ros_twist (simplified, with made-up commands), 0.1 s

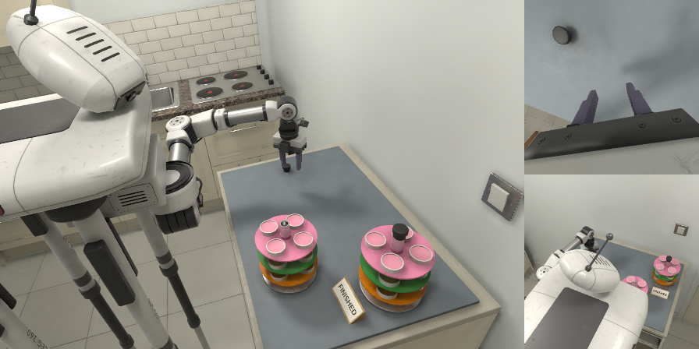R 628 294 138, 0 -1 -100, 71 -70 0, 51. Base. Camera 363 -662 808, 13 81 -58, 97 -23 -11

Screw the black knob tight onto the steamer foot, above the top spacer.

twist: {linear: {x: 0.003, y: 0.226, z: -0.084}, angular: {x: 0.00, y: 0.00, z: 0.00}}
gripper: {position: 0.051}
cmd_vel: {linear: {x: 0.000, y: 0.000}, angular: {z: 0.00}}
